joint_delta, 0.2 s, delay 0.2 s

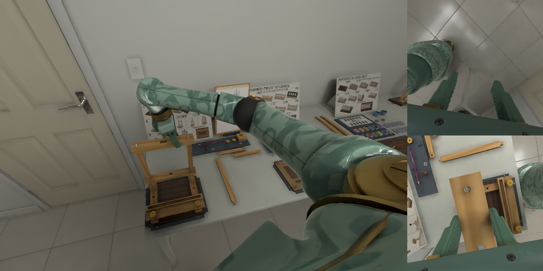R joints 74 26 -71 73 117 -138 27, 527 -222 335, -8 -24 -97, -93 36 -1, 43. L joints 51 80 -49 118 122 -115 -6, 354 401 368, -1 0 -100, 98 18 -1, 54. Torso joints 470. Base. Head -35 42. Camera 98 -48 764, 61 -43 -67, -57 -82 0

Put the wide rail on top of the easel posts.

R500498500496499500499513 L500500500500500499500500 B500500500 E500500
